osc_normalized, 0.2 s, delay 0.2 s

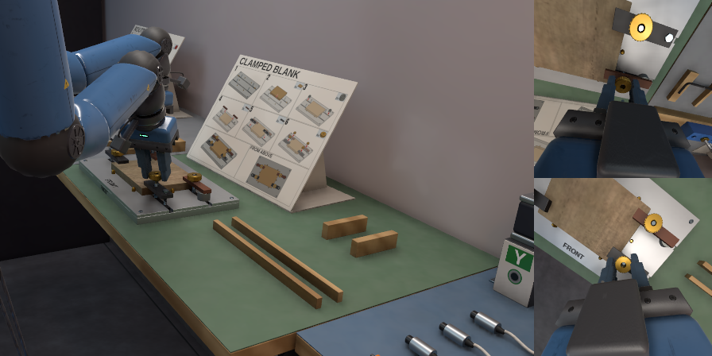R 422 145 75, 29 29 -91, 71 -70 0, 28. L 509 362 72, 0 0 -100, -9 100 0, 28. Base. Camera -15 -838 429, 55 77 -31, 83 -56 8

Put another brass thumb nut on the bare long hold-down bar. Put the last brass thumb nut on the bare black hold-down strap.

[0.002, 0.000, -0.012, 0.000, 0.000, 0.000, 1.00, 0.000, 0.000, -0.014, 0.000, 0.000, 0.000, 1.00, 0.000, 0.000, 0.000]
